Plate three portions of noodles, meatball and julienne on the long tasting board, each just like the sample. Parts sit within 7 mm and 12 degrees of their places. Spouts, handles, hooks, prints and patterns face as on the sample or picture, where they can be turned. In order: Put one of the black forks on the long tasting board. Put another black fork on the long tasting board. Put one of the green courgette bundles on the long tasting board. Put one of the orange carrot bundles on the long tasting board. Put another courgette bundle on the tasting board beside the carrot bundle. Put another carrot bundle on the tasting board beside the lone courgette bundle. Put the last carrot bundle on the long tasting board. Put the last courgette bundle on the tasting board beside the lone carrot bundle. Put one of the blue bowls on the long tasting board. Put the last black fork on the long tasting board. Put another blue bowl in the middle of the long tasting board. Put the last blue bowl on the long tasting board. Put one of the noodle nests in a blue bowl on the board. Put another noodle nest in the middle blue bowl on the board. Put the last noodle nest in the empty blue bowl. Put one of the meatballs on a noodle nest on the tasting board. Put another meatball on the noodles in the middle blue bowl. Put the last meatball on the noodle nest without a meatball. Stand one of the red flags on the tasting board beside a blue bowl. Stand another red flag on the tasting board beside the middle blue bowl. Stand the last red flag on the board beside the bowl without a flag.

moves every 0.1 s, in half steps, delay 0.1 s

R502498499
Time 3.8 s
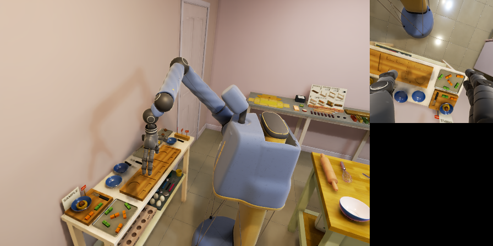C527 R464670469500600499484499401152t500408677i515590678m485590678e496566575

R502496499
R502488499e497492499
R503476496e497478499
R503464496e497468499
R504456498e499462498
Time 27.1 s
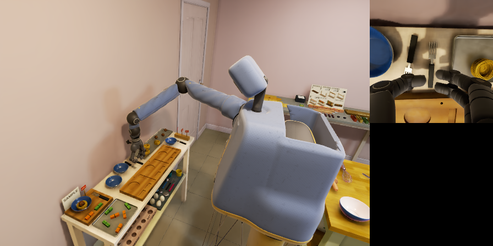C527 R423739559502600504544495590016t500478658i515517660m485517660e504604605

Ri500501500m500501500
Rt500502501i500501501
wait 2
R503504496
R504514498
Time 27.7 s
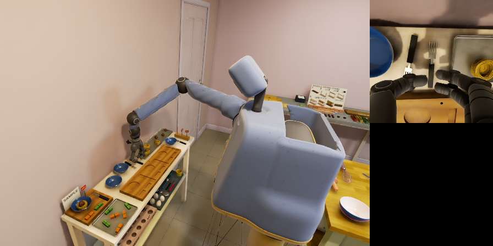C527 R423739559502600504544495590014t500481659i515518660m485518660e503605604

R504522498
R502524499
R501520497
R503516496
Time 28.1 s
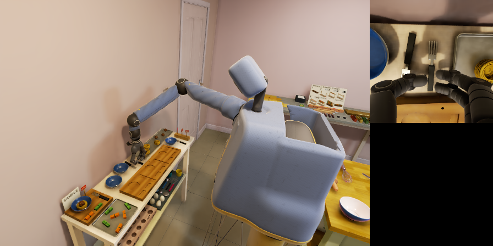C527 R423744559503600505544495590014t500481659i515518660m485518660e503608604

R503508496
hold
hold
Rt500505500i500495500m500495500
hold
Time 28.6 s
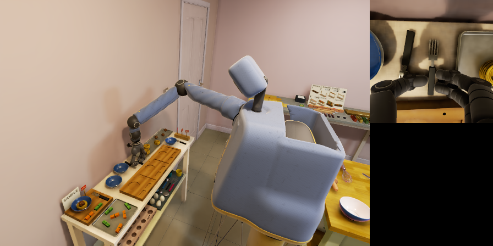C527 R423746559502600504544495590014t500481659i515518660m485518660e503609604

Rt500505500i500495500m500495500
Rt500500499i500499499m500500499
Rt500502497i500498498m500499498
Rt500503497m500498498
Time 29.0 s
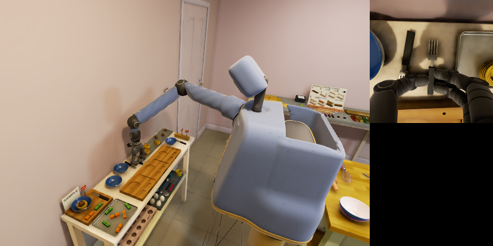C527 R423746559502600504544495590010t500483659i515515661m485515660e503609604

Rt500504498i500497498m500497499
hold
hold
R501478497
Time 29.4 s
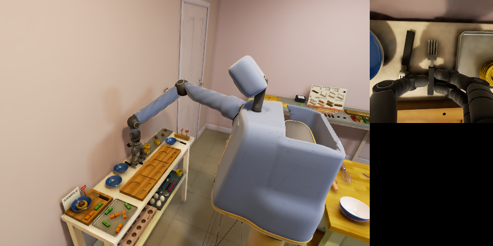C527 R423746559502600505544495590009t500484658i515515660m485515660e503609604

R505460493
R520444469500498500500
R538442439
R550454412500496500500
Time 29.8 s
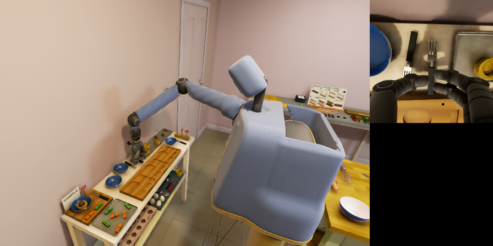C527 R426738555502600504543495590009t500484658i515515660m485515660e504603605

R561474397
R566490390502496499500e478496480
R566494390e472498474
R565498393499498498500e468508470
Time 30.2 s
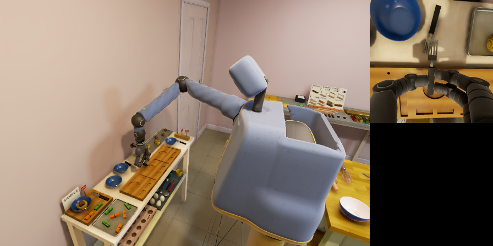C527 R438733534501600505541495591009t500484658i515515660m485515660e500601601

R562500399499498498500e468514470
R552504415499496498500e472514474
R542510434e476516476
R521510464
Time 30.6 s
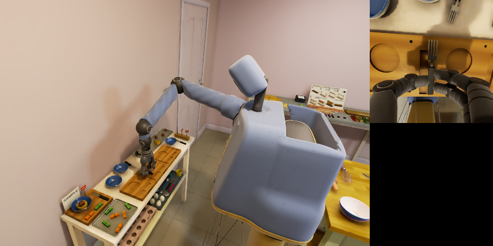C527 R450734514501600505539494592009t500484658i515515660m485515660e494603595

R508514485
R503514496
R502504499
R502500499
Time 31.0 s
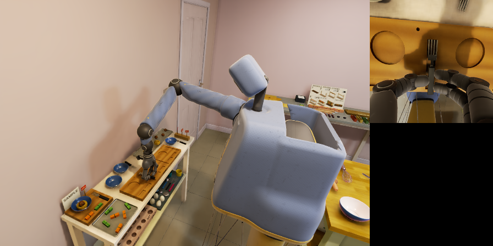C527 R452737511502600505539495592009t500484658i515515660m485515660e493605594

hold
hold
R501498497
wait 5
R502498499
hold
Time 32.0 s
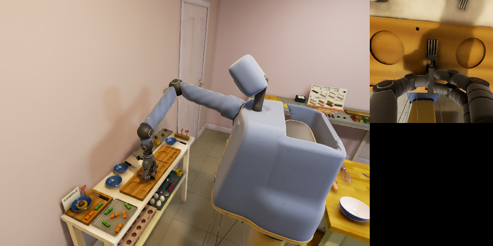C527 R452737511502600505539495592009t500484658i515515660m485515660e493605594

hold
R501498497
hold
R500502496
R499510494500502500500t500503499i500497499m500496498
R501516493
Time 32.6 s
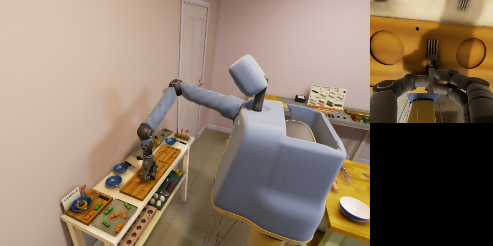C527 R452739511502600505539495592008t500484658i515515660m485515660e492607593

R502514495500502500500
R501508497t500501500i500499500m500499500
Rt500499500i500501500m500501500
Rt500498500i500503500m500503500
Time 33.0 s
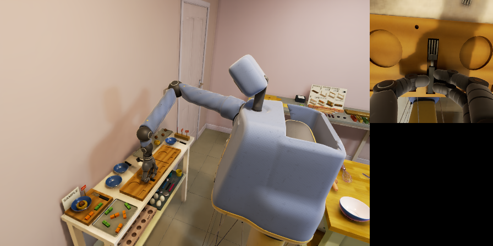C527 R451741511502600505540495591007t500485658i515514660m485514659e492608593

Rt500496500i500504500m500504500
hold
hold
Rt500498501
Rt500498501
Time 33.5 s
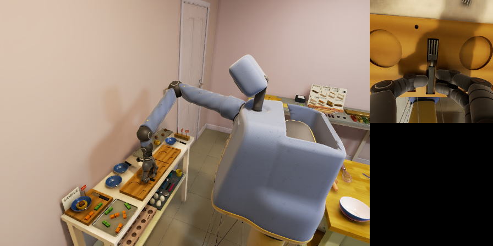C527 R452741511502600505540495591014t500481658i515518660m485518660e492608593

hold
Rt500498501
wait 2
R502480499
R506460506t500498502
R520446537502502499500t500500501
R534446572t500501500
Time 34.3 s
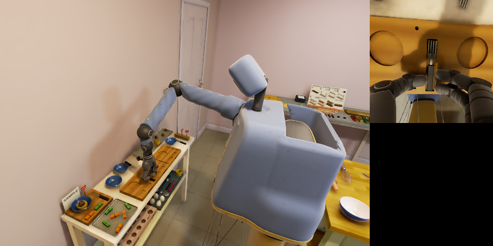C527 R452736512502600505540495591016t500479659i515518660m485518660e495604597

R548458599502504499500e583466576
R555472611502506499500e594474579
R555482616504506498500
R555486616504504498500
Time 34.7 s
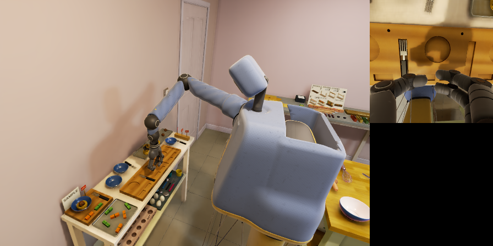C527 R463728534502600506543494590015t500480659i515518660m485518660e515598613

R555490616504504498500
R558492617504504498500e614496564
R556494618504506498500e615496559
R556496618504506498500e617502553
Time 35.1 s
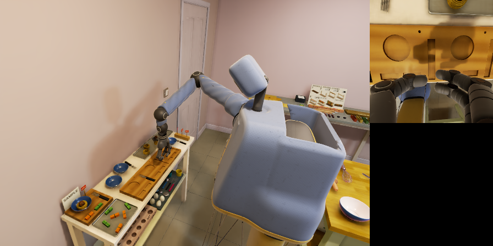C527 R475727560503600507546492588015t500480659i515518660m485518660e540597628

R556496618504504498500e615506545
R558498617505504497500e615510541
R556496618504506498500e610510532
R556498618504506498500e610512528
